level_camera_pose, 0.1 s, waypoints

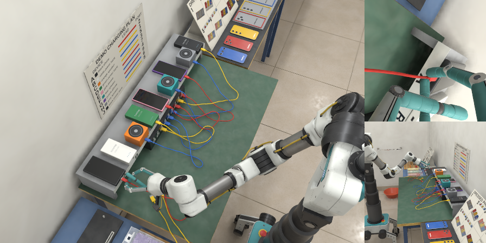R -224 1269 559, -74 58 35, -52 -82 25, 33, tips 0 53 154, 13 1 199, -2 0 197. Base. Camera 1385, -1 83 55, 100 1 0
R444817390426558535448418525033t500500500i500500500m500500500 B500500500

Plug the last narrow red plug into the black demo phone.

R443817392426558535448418525032i491502498m501509502
